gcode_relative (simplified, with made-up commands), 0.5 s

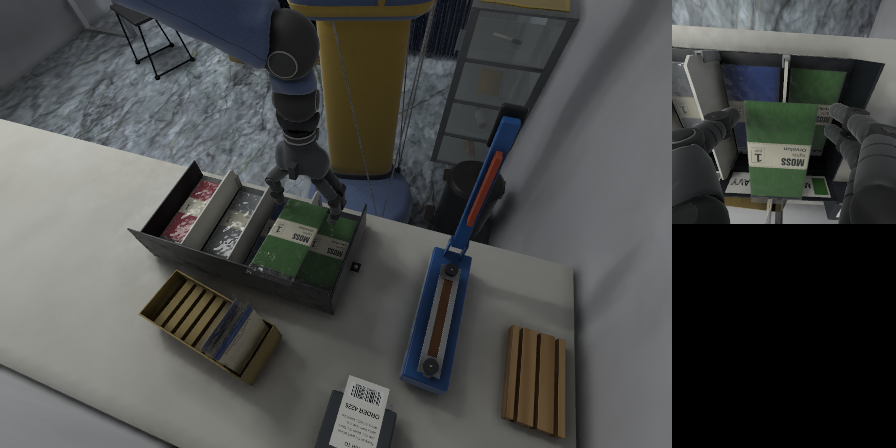R 645 -95 132, 11 -4 -99, 25 97 -1, 113, tips 0 -69 177, 15 67 178, -15 67 178. Base. Camera 1087 39 756, -53 -9 -84, -9 100 -5

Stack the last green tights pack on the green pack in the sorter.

G91 G1 X1.1 Y-2.3 Z-5.7 A0.0 B0.0 C0.0 S114.0
